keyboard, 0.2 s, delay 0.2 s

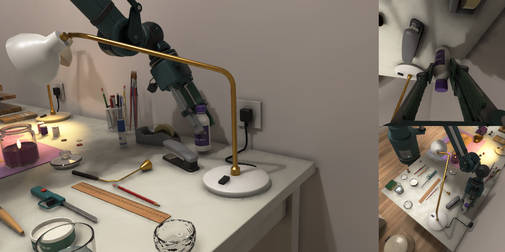R 17 267 975, 45 86 -22, 43 1 90, 45. Camera 363, -2 27 96, 100 6 0

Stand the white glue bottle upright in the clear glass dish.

> d18 r41 s19 q2 x4
